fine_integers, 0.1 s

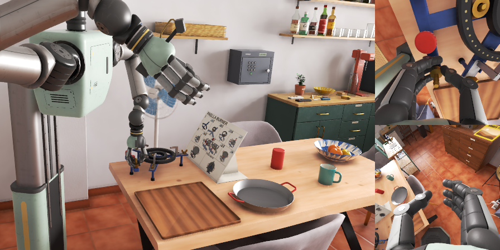R 495 -411 642, 79 9 -60, -4 -98 -19, 22, tips 0 -20 144, 23 19 147, 0 19 147, -23 19 147. L 173 394 90, 1 -1 -100, 97 23 1, 12, tips 0 14 144, 23 0 141, 0 -16 147, -23 -12 146. Base. Camera 538 -1171 789, -7 95 -29, 99 10 6
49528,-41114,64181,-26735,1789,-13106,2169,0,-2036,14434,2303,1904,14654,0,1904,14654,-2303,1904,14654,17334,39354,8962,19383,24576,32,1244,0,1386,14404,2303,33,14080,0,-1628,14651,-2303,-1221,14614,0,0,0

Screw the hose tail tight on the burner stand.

49500,-41109,64193,-26728,1787,-13125,2178,0,-2024,14441,2303,1927,14707,0,1926,14707,-2303,1926,14707,17261,39494,9120,18956,24918,27,42,0,686,14104,2303,17,14106,0,-1028,14451,-2303,-821,14414,-2,0,-1
